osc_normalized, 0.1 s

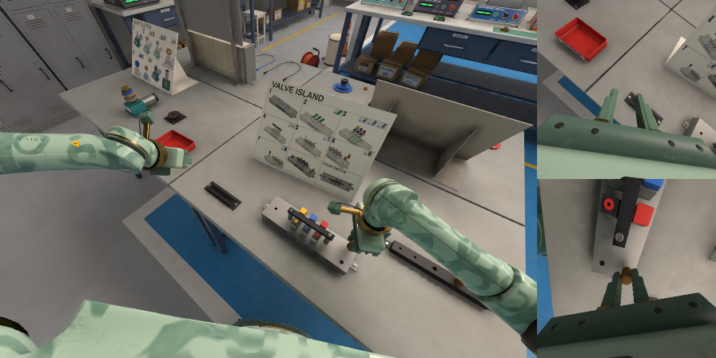R 369 -185 66, 0 0 -100, 100 -2 0, 18. L 502 320 176, 64 1 -77, 0 -100 0, 30. Base. Camera 136 11 601, 61 9 -78, 15 -99 0

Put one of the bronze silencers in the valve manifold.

[-0.001, 0.000, -0.003, 0.000, 0.000, 0.000, 0.99, 0.000, 0.000, 0.000, 0.000, 0.000, 0.000, 0.45, 0.000, 0.000, 0.000]
